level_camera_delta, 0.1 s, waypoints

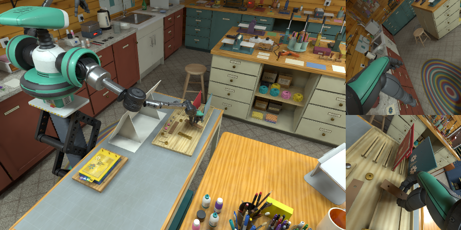R 147 932 1117, 1 100 -1, 59 1 81, 21, tips 15 27 125, 23 64 125, 6 63 125, -10 42 57, -22 41 51. L -621 393 1647, 0 100 0, -43 0 -90, 96, tips 15 12 123, 21 -106 124, 4 -106 125, -13 -107 122, -28 -104 102. Base. Camera 977, 1 61 79, 100 -1 0

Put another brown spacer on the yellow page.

R490461501500500500486t501514497i499493498m500493498r500500500l500500500 L499500501500500499500 B500501500
